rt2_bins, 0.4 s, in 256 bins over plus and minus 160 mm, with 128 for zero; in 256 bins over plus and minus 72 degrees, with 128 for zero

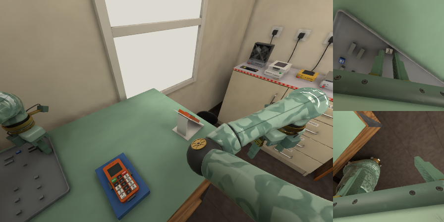R 402 -424 47, 0 0 -100, 2 -100 0, 110. L 598 370 24, 0 0 -100, -56 -83 0, 20. Base. Camera 204 -18 461, 75 -17 -63, -21 -98 0

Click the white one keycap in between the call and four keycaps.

0 128 128 128 128 128 128 0 128 128 125 128 127 128 255 128 128 128
